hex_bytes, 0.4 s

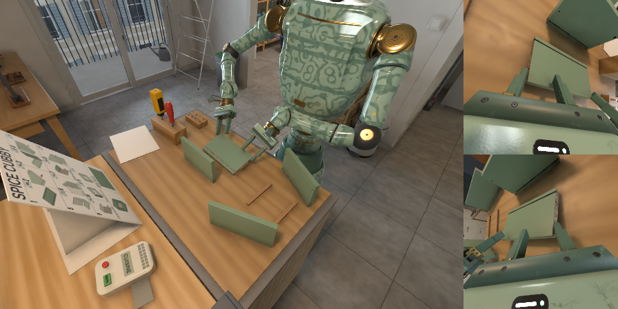R -48 637 836, -15 61 -78, -68 51 53, 52. L 70 640 694, -65 72 -25, -64 -35 68, 52. Base. Camera 704, 0 68 73, 100 1 0

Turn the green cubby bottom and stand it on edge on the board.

B0C6F97BA8008008008B9B0C90677F8008008008BD800800800
